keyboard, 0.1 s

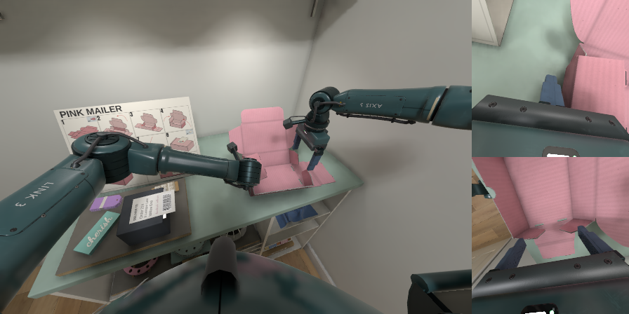R 245 388 425, 0 100 0, -18 0 98, 104. L 3 453 396, -14 76 64, 98 -1 21, 0. Base. Camera 494, 0 68 73, 100 0 0

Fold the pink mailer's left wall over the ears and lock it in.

R> d1 z6 L> z3
